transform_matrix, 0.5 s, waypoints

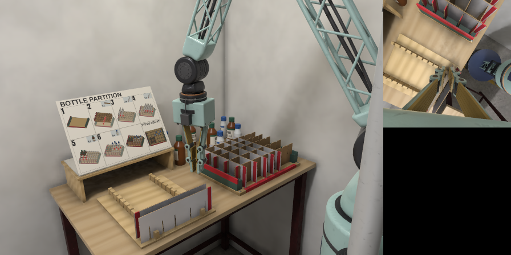R 554 159 163, 1 -2 -100, -93 -36 0, 12. Camera -199 757 620, 75 -58 -31, -62 -78 -4
matrix: 0.357 -0.934 0.007 0.554 -0.934 -0.357 -0.024 0.159 0.025 0.003 -1.000 0.163; gripper: 0.012

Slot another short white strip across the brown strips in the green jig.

matrix: 0.002 -1.000 0.004 0.529 -1.000 -0.002 0.002 0.291 -0.002 -0.004 -1.000 0.148
